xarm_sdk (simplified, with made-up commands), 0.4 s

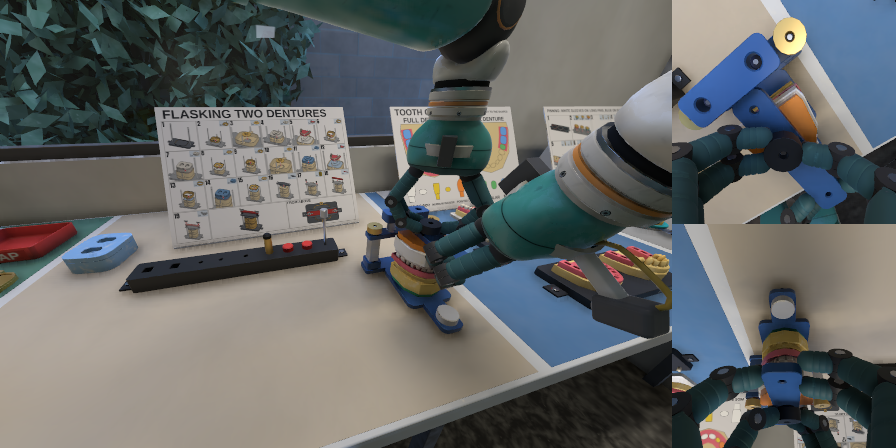R 412 -151 896, 51 13 -85, -26 97 -1, 25, tips 0 -23 130, 12 18 130, -12 19 130. L 478 -134 909, 0 -1 -100, -42 -91 1, 20, tips 0 20 129, 12 -17 130, -12 -17 130. Base. Head 0 28. Camera 199 0 1069, 88 0 -47, 0 -100 0
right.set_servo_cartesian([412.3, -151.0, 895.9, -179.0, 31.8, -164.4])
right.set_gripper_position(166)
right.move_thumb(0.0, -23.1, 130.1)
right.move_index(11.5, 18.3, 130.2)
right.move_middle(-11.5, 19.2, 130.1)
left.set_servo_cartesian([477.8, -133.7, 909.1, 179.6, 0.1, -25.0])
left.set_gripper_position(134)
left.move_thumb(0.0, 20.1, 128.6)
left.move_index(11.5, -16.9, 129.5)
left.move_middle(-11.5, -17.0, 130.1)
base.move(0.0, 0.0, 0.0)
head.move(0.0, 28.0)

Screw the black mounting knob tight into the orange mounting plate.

right.set_servo_cartesian([412.6, -150.9, 896.0, -179.1, 31.8, -164.4])
right.set_gripper_position(68)
right.move_thumb(0.0, -17.3, 128.1)
right.move_index(11.5, 14.5, 128.5)
right.move_middle(-11.5, 12.9, 127.7)
left.set_servo_cartesian([476.5, -132.7, 907.0, 179.4, -0.1, -78.9])
left.set_gripper_position(34)
left.move_thumb(0.0, 8.2, 123.0)
left.move_index(11.5, -6.8, 125.7)
left.move_middle(-11.5, -6.0, 125.8)
base.move(0.1, 0.0, 0.0)
